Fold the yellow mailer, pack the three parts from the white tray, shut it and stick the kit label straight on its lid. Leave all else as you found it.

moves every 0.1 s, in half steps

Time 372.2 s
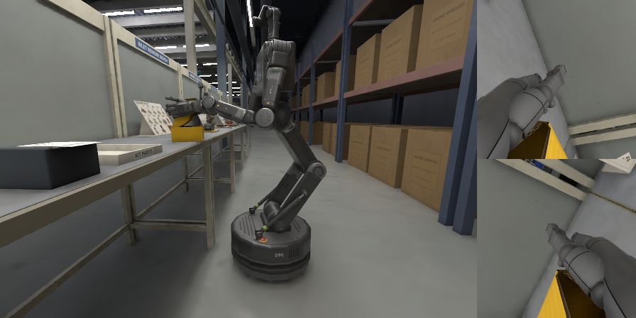C511 R407486587442487419420529553000t564596580i523580605m505585611r486578606l469612597e521507649 L409486552433488573573472563000t564404580i523419605m505416611r487421606l468431591e530508506

R520516498488480492500l492490506 L519520494513524492500
R509510497l492493504
R504506493493496496500l492497501
Rl494504497 L501504503506500500500l498501501
Rl497508494
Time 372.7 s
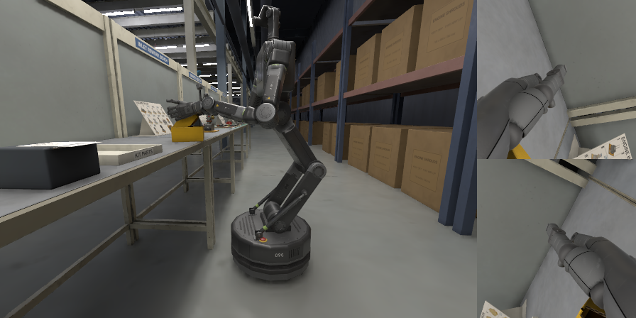C511 R411488588451487414416533543000t564596580i523580605m505585611r486578606l463607600e520504659 L413488551442487580579466551000t564404580i523419605m505416611r487421606l467432591e529504495

R501504492l501509493
R502506494494498498500l504508493 L499506504504502499500l499501500
R507512498493492496500l505503497 L506512502506508496500
R513520504494486494500l503499501 L513520500508512494500
R517522506l501498501 L519526500508510494500l499501499
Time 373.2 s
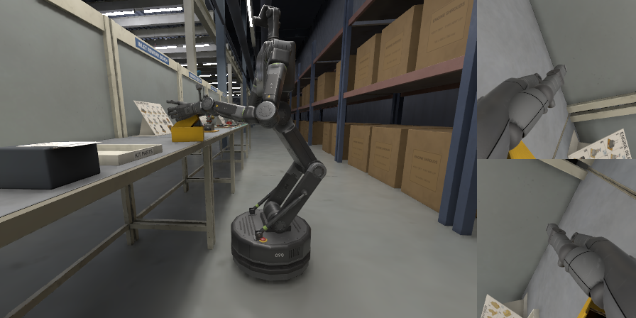C511 R412490587455486412415536538000t564596580i523580605m505585611r486578606l469617592e519502663 L414489551446486583581465547000t564404580i523419605m505416611r487421606l468432592e529502490

R515516507 L517522499l499500499
R502492513l499500500e499492516 L504500489
R487470525l499501499e481480532 L491476472503498499500
R482458542500502500500e478470547 L486464453501496498500
R485462550503500497500e478458560 L493464447497498495500l500499500
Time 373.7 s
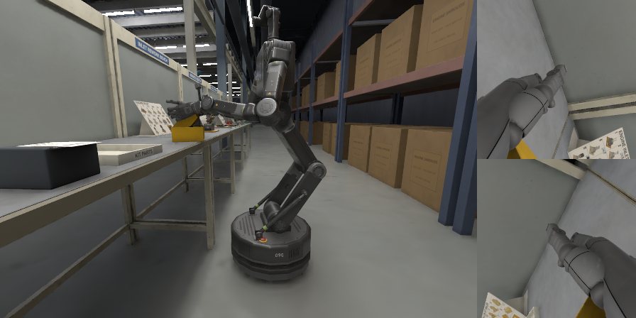C511 R412488593456485411415537536000t564596580i523580605m505585611r486578606l469615594e518498670 L415488546446486583581463546000t564404580i523419605m505416611r487421606l467432591e529499484

R494474538507492485500 L503476459496504486500l501499500
R499488521510484476500 L512488477494510475500
R502500513512482470500 L513500485494512468500e470430425
R503502511515480469500 L513500487492512468500e469426430
R503502511515480469500 L515502488492512468500e469426441
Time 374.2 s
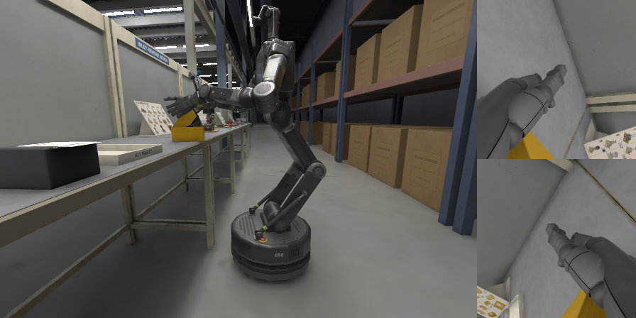C511 R412486598464499407419549531000t564596580i523580605m505585611r486578606l469615594e506478689 L416485540450499587575450543000t564404580i523419605m505416611r487421606l468432591e524484466

R502502513515480469500 L515500486492512468500
R504502512515480469500 L515500486492512468500
R504500512515480469500 L515500488492514468500
R503500509515480469500 L515502488492514468500
R504500508511480472500 L513500487493512470500
